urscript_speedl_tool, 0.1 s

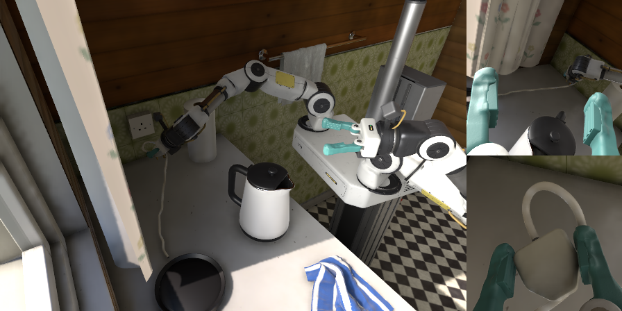R -266 605 853, -64 67 36, 45 -5 89, 48. L 198 337 524, -98 7 19, 18 -11 98, 72. Camera 747, 0 60 80, 100 0 0

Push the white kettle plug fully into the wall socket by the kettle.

speedl(in_tool([0.018, 0.014, -0.007, 0.48, 0.00, -0.49]), a=5) # right
rq_move(119) # right
speedl(in_tool([0.000, 0.000, 0.000, 0.00, 0.00, 0.00]), a=5) # left
rq_move(0) # left
